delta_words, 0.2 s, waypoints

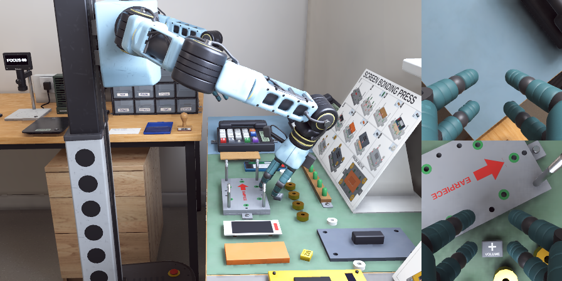R 148 463 1001, -42 88 21, 44 0 90, 31, tips 19 -23 131, 19 24 131, -19 24 132, -19 -23 131. L 51 389 1651, 24 95 -20, -64 0 -77, 25, tips 19 20 131, 19 -21 131, -19 -21 131, -19 20 131. Base. Camera 501, -1 33 95, 100 2 0

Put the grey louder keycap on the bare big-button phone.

R right 1 down 11 near 1 tipaway 0 close 1i500500500m500500500r500500500 L right 0t500500501i500500500m500501499r500500500
